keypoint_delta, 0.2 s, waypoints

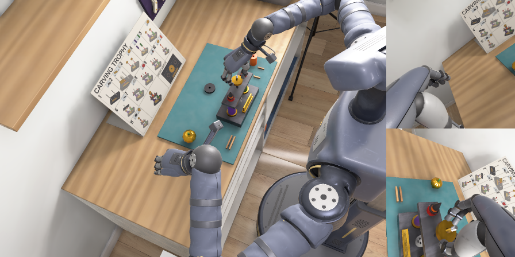R 14 1115 767, 0 100 0, -92 0 -38, 33, tips 15 23 124, 24 71 125, 6 71 125, -10 43 56, -22 42 51. L -161 952 361, 0 100 0, 91 0 -41, 96, tips 15 12 123, 21 -106 124, 4 -106 125, -13 -107 122, -28 -104 102. Base. Camera 2114, -12 88 45, 99 13 0

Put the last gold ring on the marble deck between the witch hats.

R500532500487501495513501506t501519496i499491498m500490497r500499500l500500500 L500500500 B500500500
